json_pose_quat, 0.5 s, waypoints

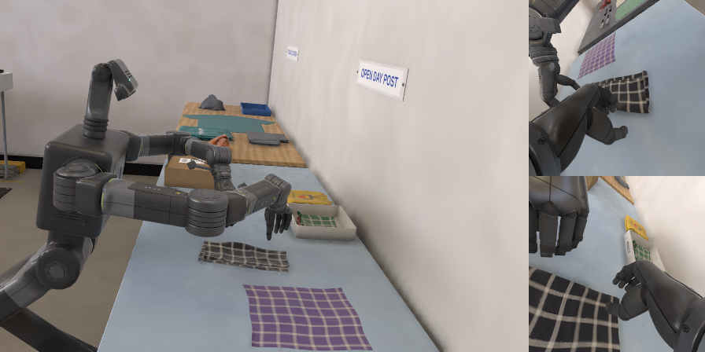R 582 46 74, 0 9 -100, 33 94 8, 38, tips 15 21 124, 21 73 125, 4 73 125, -13 73 121, -28 76 110. L 422 119 74, -2 -3 -100, -36 93 -2, 37, tips 15 -21 124, 21 -73 125, 4 -73 126, -13 -74 122, -27 -75 110. Base. Camera 358 -1380 674, 12 95 -28, 99 -10 10
{"right": {"position": [0.582, 0.046, 0.074], "rotation": [0.007, -0.165, -0.985, -0.043], "gripper": 0.038, "thumb": [0.015, 0.021, 0.124], "index": [0.021, 0.073, 0.125], "middle": [0.004, 0.073, 0.125], "ring": [-0.013, 0.073, 0.121], "little": [-0.028, 0.076, 0.110]}, "left": {"position": [0.422, 0.119, 0.074], "rotation": [0.015, 0.181, -0.983, 0.012], "gripper": 0.037, "thumb": [0.015, -0.021, 0.124], "index": [0.021, -0.073, 0.125], "middle": [0.004, -0.073, 0.126], "ring": [-0.013, -0.074, 0.122], "little": [-0.027, -0.075, 0.110]}, "base": [0.000, 0.000, 0.000]}

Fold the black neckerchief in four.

{"right": {"position": [0.538, -0.025, 0.078], "rotation": [0.038, -0.378, -0.923, -0.057], "thumb": [0.015, 0.020, 0.124], "middle": [0.004, 0.074, 0.125], "ring": [-0.013, 0.074, 0.121], "little": [-0.027, 0.076, 0.110]}, "left": {"position": [0.469, 0.101, 0.078], "rotation": [0.045, 0.367, -0.928, 0.045], "gripper": 0.038, "thumb": [0.015, -0.020, 0.124], "middle": [0.004, -0.073, 0.125]}}
